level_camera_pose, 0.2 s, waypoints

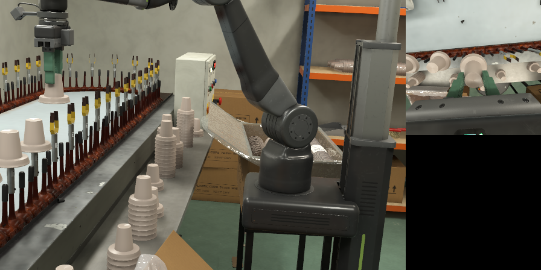R -343 172 1295, 0 100 0, 10 0 99, 36. Base. Camera 454, 1 22 97, 100 -5 0
R414543574500600500510500599036 B500500500

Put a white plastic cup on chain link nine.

R414548574500600500510500599033
